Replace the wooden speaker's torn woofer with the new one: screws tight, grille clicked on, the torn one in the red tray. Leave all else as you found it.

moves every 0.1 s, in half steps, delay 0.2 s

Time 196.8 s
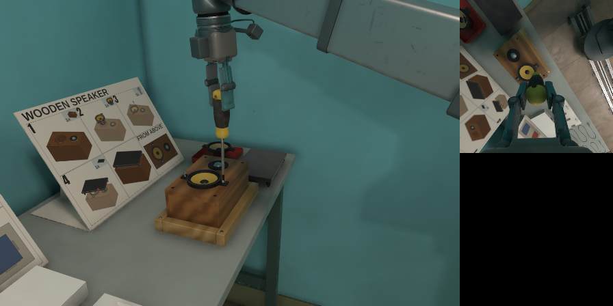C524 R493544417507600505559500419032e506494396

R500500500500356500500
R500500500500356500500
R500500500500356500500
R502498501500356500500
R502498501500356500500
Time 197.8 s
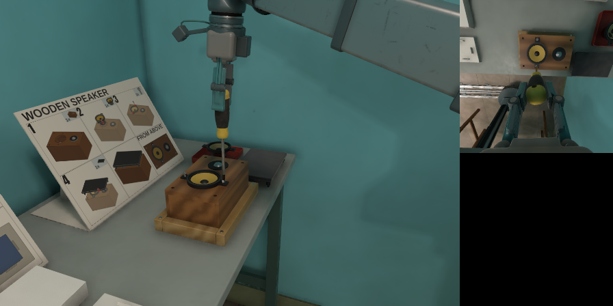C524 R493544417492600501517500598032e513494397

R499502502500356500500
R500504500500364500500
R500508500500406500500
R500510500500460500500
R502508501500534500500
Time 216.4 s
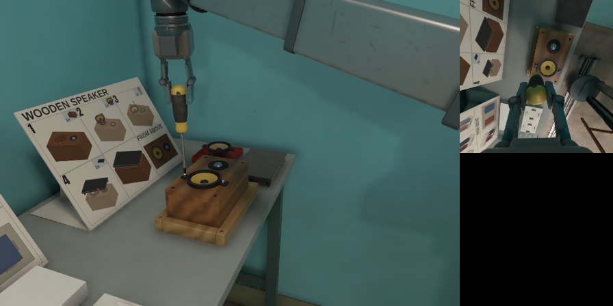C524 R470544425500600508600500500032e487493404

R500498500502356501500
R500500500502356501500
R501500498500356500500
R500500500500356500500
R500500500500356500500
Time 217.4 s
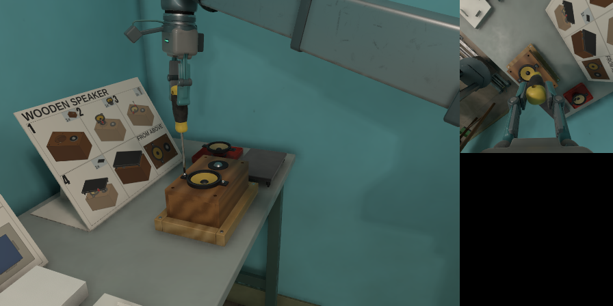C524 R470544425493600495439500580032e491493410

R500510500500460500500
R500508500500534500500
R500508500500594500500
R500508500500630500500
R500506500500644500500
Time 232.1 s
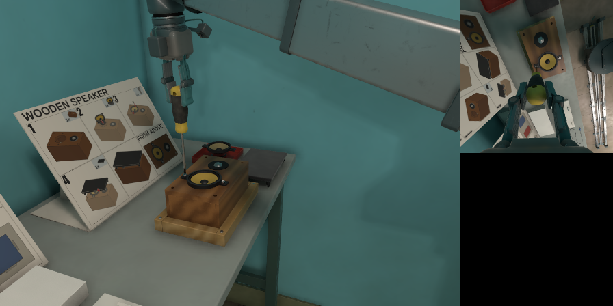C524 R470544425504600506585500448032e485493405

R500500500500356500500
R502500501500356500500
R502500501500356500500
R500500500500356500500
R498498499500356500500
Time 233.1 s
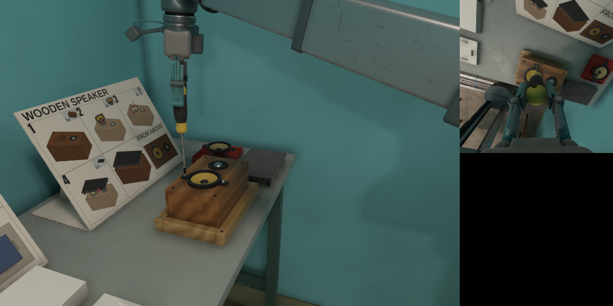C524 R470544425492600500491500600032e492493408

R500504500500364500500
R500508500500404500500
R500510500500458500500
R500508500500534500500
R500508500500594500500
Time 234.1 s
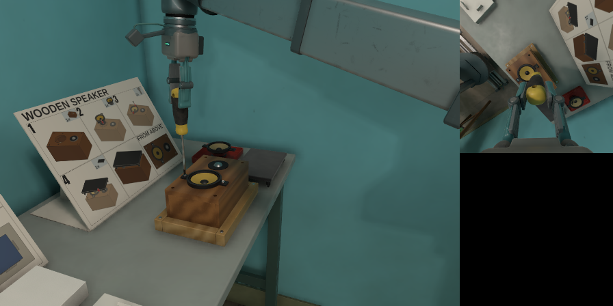C524 R471545425492600496452500588032e491494410

R500506500500648500500
R499506502500648500500
R499506502500648500500
R499506502501648498500
R500506500501648498500
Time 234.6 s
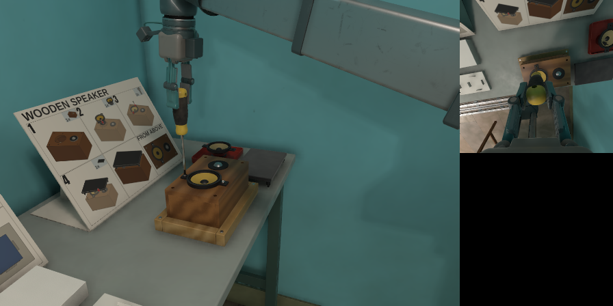C524 R470545425493600505558500582032e491494405

R500506500501648498500
R502506501500648500500
R502506501500646500500
R500506500500646500500
R500506500498648499500
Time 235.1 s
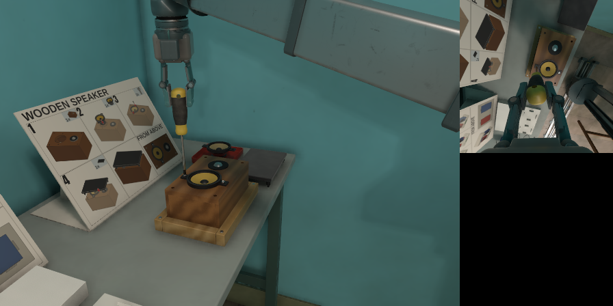C524 R470545425501600508599500483032e487494404

R500506500498648499500
R500506500498648499500
R500506500500648500500
R500506500500648500500
R500506500498638499500
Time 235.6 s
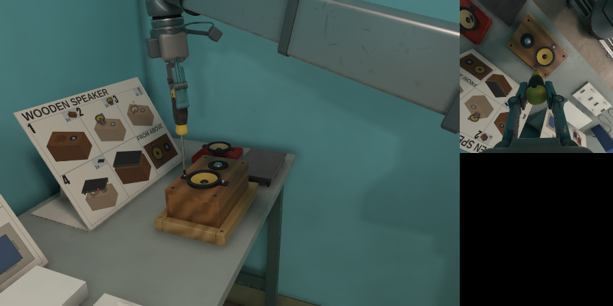C524 R470545425508600502528500404032e483494407

R499506502498598499500
hold
hold
hold
R501506498500502500500
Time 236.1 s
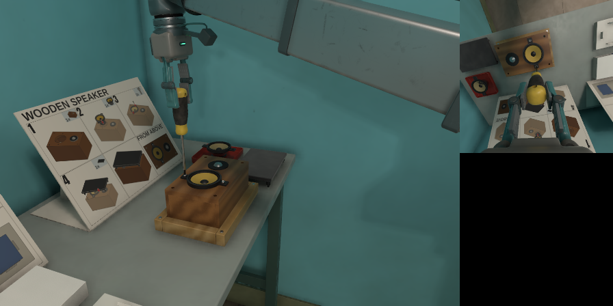C524 R470545425506600495446499416032e484494411

hold
R500504500
R498498499500498500500
R498494499500486500500
R499492498500446500500
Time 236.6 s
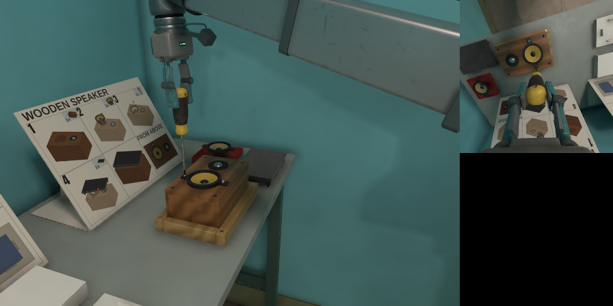C524 R471545425506600495444499417032e484494411

R501494498500400500500
R500496500500370500500
R500500500500358500500
R500500500500356500500
R500500500500356500500
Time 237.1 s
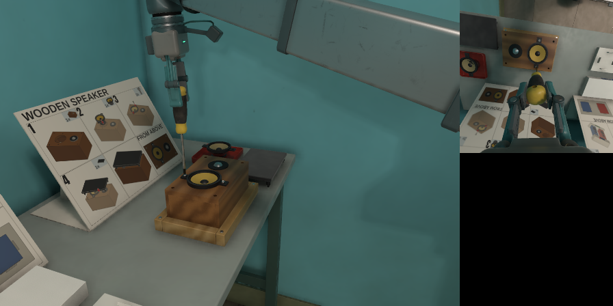C524 R470545425508600499491499400032e483493409

R500498500500356500500
R500498500500356500500
R500500500500356500500
R500500500500356500500
R502500501500356500500
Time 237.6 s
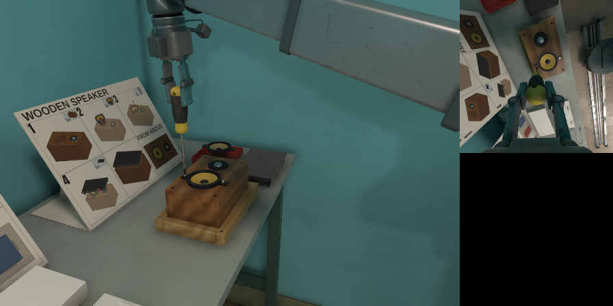C524 R470544425505600506585499447032e485493405

R502498501500356500500
R502498501500356500500
R500500500500356500500
R498500499500356500500
R501500498500356500500
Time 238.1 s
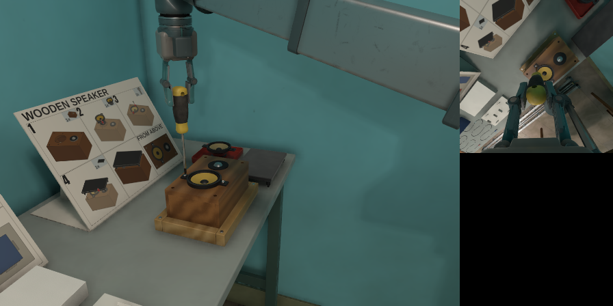C524 R471544425496600507585500553032e490493404

R500500500500356500500
R500500500500356500500
R500500500500356500500
R500500500500354500500
R500500500500354500500
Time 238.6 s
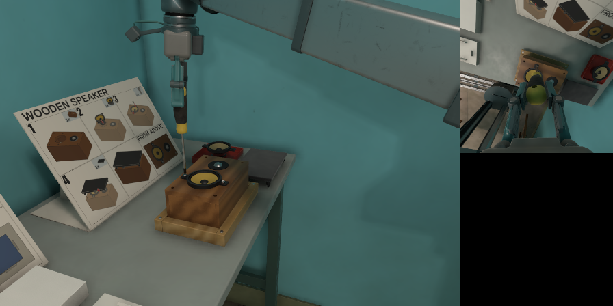C524 R470545425492600500491500600032e492493408

R500504500500364500500
R500508500500406500500
R502510501500460500500
R502508501500532500500
R500508500500588500500
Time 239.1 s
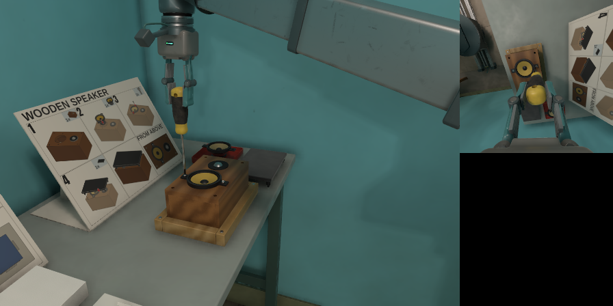C524 R470545425496600493410500544032e489494412

R500508500500622500500
R500506500500634500500
R500506500500638500500
R500506500500638500500
R500506500500638500500
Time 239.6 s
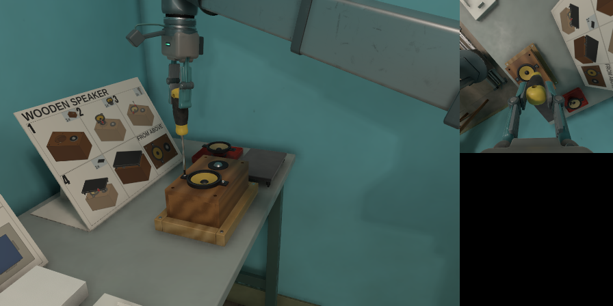C524 R471545425492600496448499586032e491494410

R499506502500638500500
R499506502501640498500
R499506502499640498500
R500506500501640498500
R500506500500638500500
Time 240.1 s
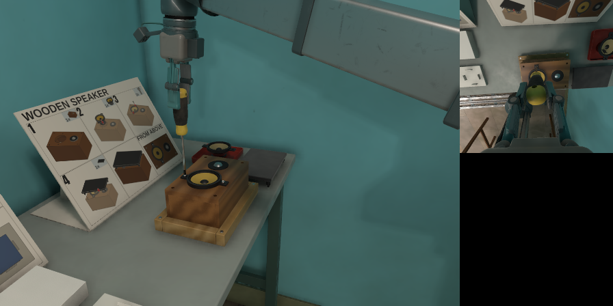C524 R471545425492600504539500592032e492494405

R500506500501638498500
R500506500500638500500
R500506500498638499500
R502506501500640500500
R500506500498640499500
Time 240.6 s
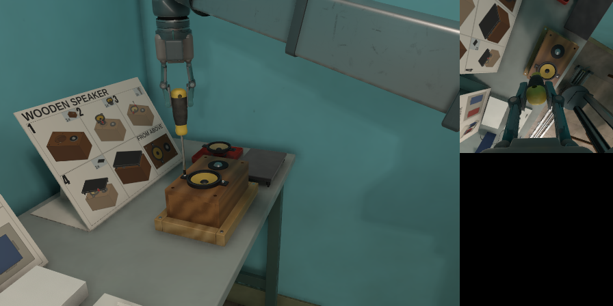C524 R470546425500600508600500502032e488494403

R500506500498632499500
R500506500498594499500
hold
R500506500500520500500
hold
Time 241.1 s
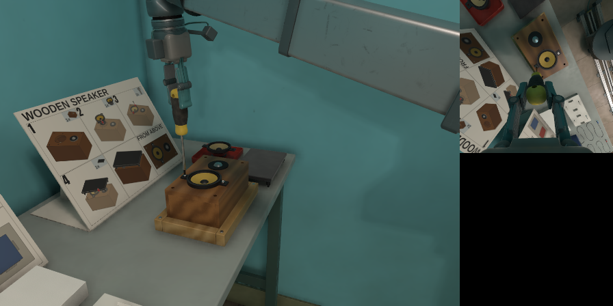C524 R470546425507600505559500420032e484494406

hold
R500502500498498499500
R500498500498492499500
R500488500500490500500
R501476498
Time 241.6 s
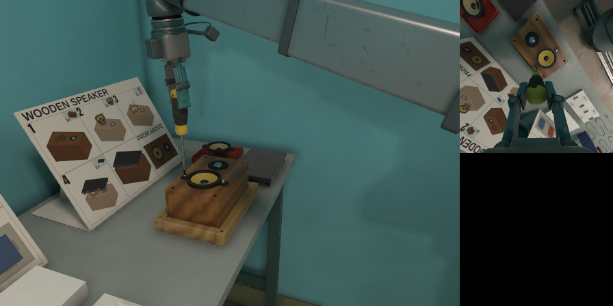C524 R470546425507600504554500416032e484494406

R501476498500498500500
hold
hold
hold
R500488500
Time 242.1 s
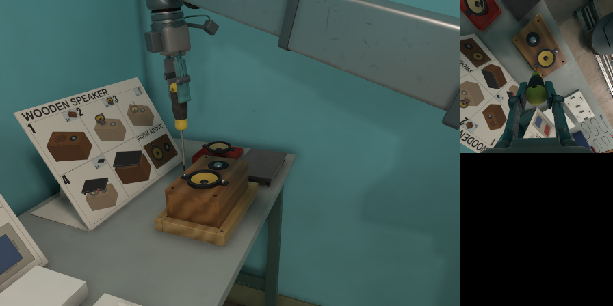C524 R470542425507600504558500418032e484491406

R500476500499498504500
R499464496496490522500
R499464489494480542500
R501488477489476555500
R501514469486476559500
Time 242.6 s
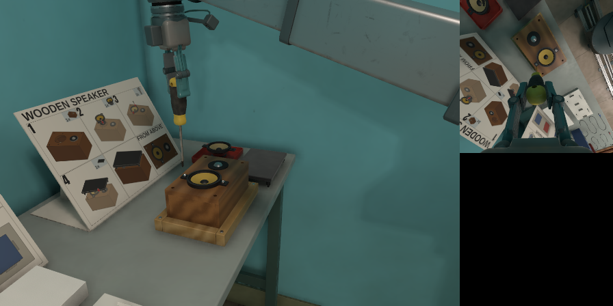C524 R470539425503600503559501420032e486488406

R502532465486478560500
R502536467485480562500
R504540466485484564500
R503546463485490564500
R504552459485496564500
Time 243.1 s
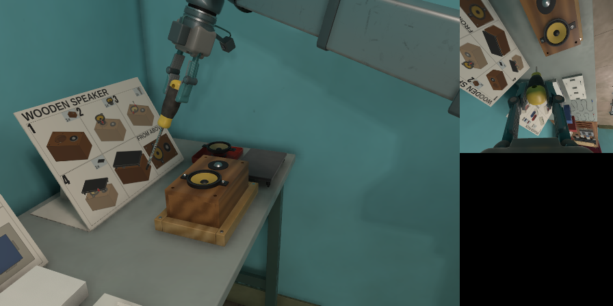C524 R470541419460591491568523430032e509495405

R505556456485500564500
R508562454483506564500
R508564452481512563500
R509568450479520561500
R509570449478526558500
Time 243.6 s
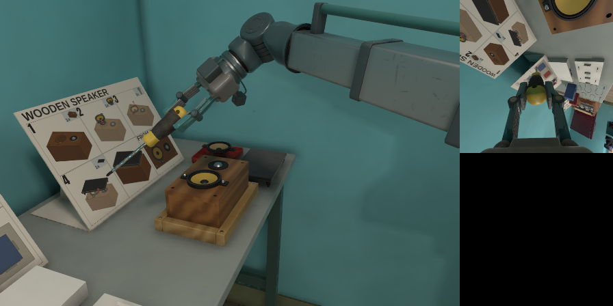C524 R471553410422559480553545428032e530521401

R510574447475534555500
R511580445470540551500
R514588441465548546500
R517594438462552536500
R517600436459556525500
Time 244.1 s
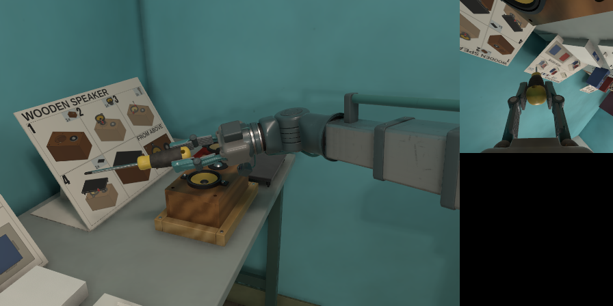C524 R473569398401516493514547413032e543556382

R519602437456556514500
R519604437453554502500
R518606441452548494500
R514608448459536490500
R510604461471522491500
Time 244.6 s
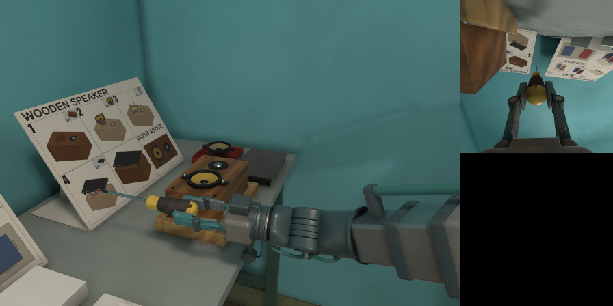C524 R476589385404500529471520406032e546580349

R504580478
R502552492
R501526498498500499500
R500512500
hold
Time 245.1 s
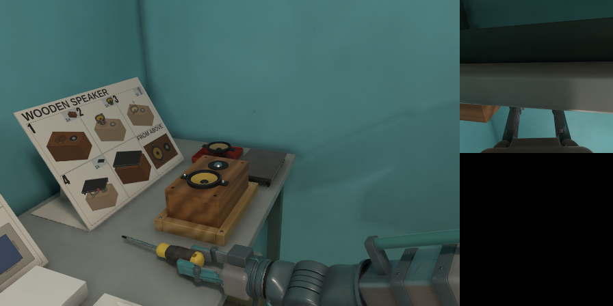C524 R479612376413514547452501412032e545591336

R500502500500500500520
hold
hold
hold
hold
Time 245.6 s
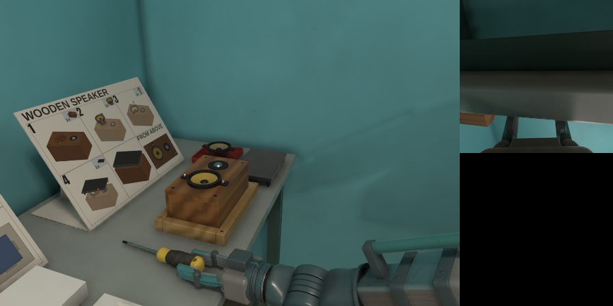C524 R479613376413514547452500412040e545592336

hold
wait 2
R500474500
R501446502502500499475
R510414507511496493500
R522402517523490486500
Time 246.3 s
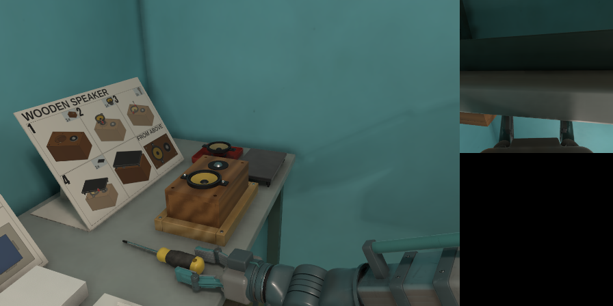C524 R479612376413514547452500412052e545591336

R548418540534486479500
R574444560539482474500
R592472574542482473500
R598486578539482474500
R599494578537484476500
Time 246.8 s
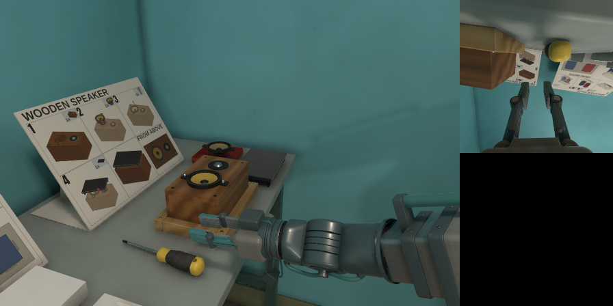C524 R486595382411516543460521411027e553575342

R597496580536486478500
R596496582536486478500
R593496585534486477500
R590496590535486475500
R584496595535486475500
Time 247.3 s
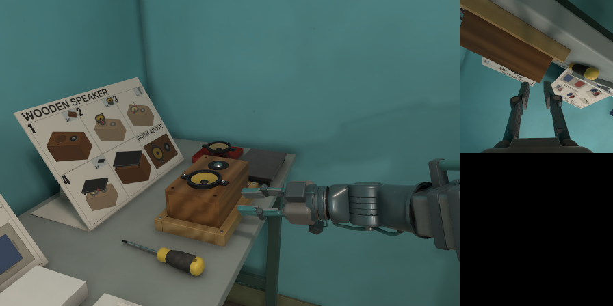C524 R508592400410521537478552418027e571571359

R578494601534486477500
R572496606534486477500
R567496610536486478500
R560496612536486478500
R557496614534486477500
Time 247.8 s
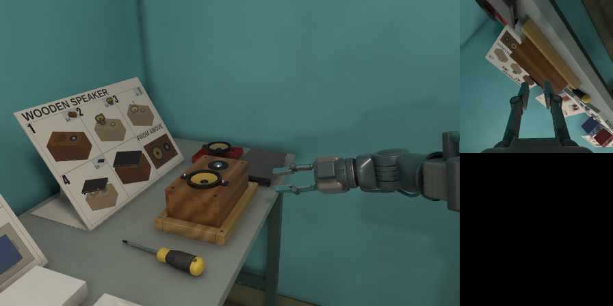C524 R527591421410529534499575433027e585567380

R555496615534486477500
R552496616534486477500
R552496616534486479500
R552496616534486477500
R554502612534486477500
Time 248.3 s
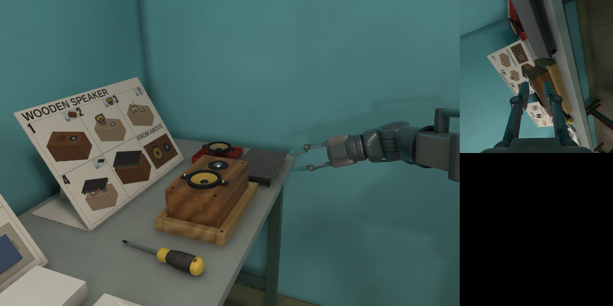C524 R539590444412535532518587454027e594564405

R546520602531488480500
R538542583524490484500
R524550551514494490500
R511544524
R503530505
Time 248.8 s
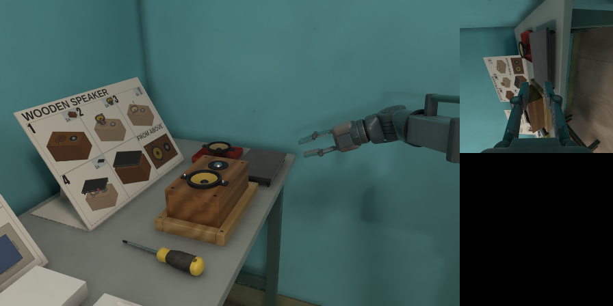C524 R551593470415542532538591482027e601565428

R500522500
hold
R500506500
hold
hold
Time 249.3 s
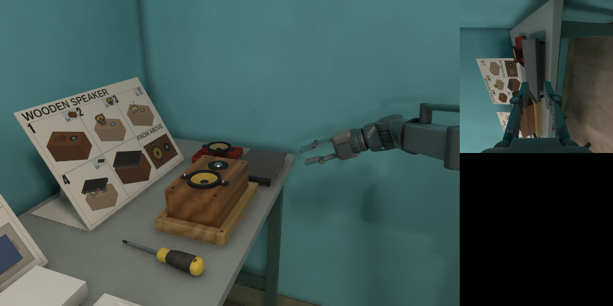C524 R552600473416543532540590485027e602570431

R476510509
R453520517
R436530524
R434530526
R439530523
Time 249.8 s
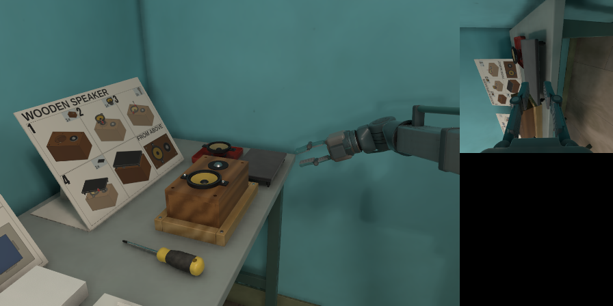C524 R547603475416543532540590485027e599572432

R444528520
R457522516
R467512513
R479494508
R484476505
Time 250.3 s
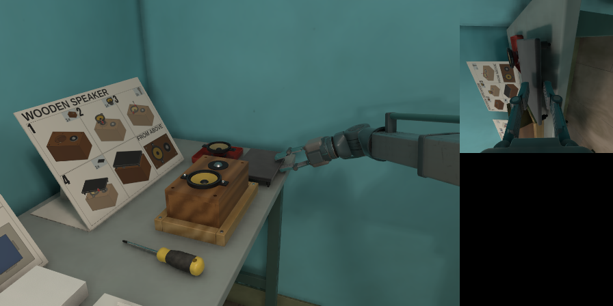C524 R536608480416543532540590485027e588577438

R486462504
R486458506
R484464505
R484470505501500502500
R488482505
